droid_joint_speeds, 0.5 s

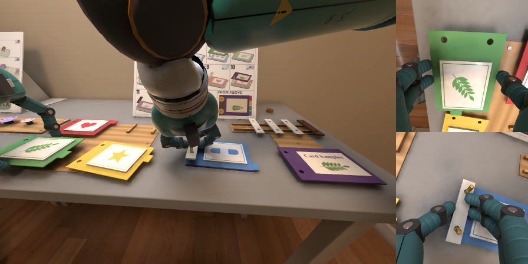R joints 89 29 -85 117 -137 97 5, 434 -6 30, 59 -8 -81, 15 -97 21, 14, tips 0 -18 146, 12 12 146, -12 15 147. L joints 65 78 -57 110 86 -84 -140, 427 321 33, -1 0 -100, 99 -12 -1, 86, tips 0 56 145, 12 -48 147, -12 -47 147. Torso joints 472. Base. Head -3 30. Camera 198 -4 188, 87 -4 -50, -5 -100 0

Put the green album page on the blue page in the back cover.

[0.09, 0.05, 0.12, 0.07, 0.15, 0.07, -0.03, 0.67, 0.000, -0.030, 0.000, 0.000, 0.035, 0.002, 0.000, 0.033, 0.000, 0.34, -0.37, -0.04, 0.10, 0.05, -0.26, 0.48, 0.43, 0.000, 0.000, 0.000, 0.000, 0.000, 0.000, 0.000, 0.000, 0.000, 0.001, 0.000, 0.000, 0.000, 0.00, 0.00]
